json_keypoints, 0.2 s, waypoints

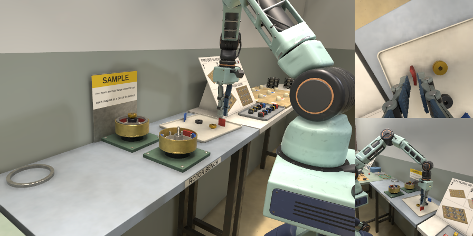R 361 -406 67, 0 0 -100, 36 93 0, 17. Base. Camera 61 640 358, 42 -86 -29, -89 -45 4
{"arm": {"points": [360.9, -406.1, 187.1, 354.0, -423.0, 67.1, 367.2, -388.8, 67.1]}, "base": [0.0, 0.0, 0.000]}

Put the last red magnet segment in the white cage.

{"arm": {"points": [360.9, -406.1, 178.6, 354.0, -423.0, 58.6, 367.2, -388.8, 58.6]}, "base": [0.0, -0.1, 0.000]}
